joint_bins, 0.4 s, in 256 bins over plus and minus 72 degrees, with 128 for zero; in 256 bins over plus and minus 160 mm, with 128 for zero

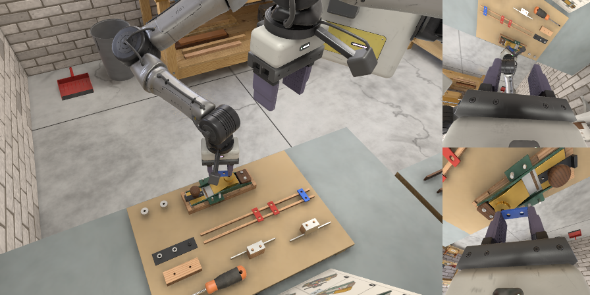R joints 55 43 -88 121 57 -85 45, 366 -152 111, 0 0 -100, 56 -83 0, 41. L joints 118 17 -95 101 117 -89 -29, 439 -1 502, 0 0 -100, 93 -36 0, 52. Torso joints 463. Base. Camera 807 115 808, -56 -33 -76, -52 86 0

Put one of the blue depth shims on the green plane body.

130 136 122 122 129 139 87 100 128 128 128 128 128 128 128 141 128 128 128 128
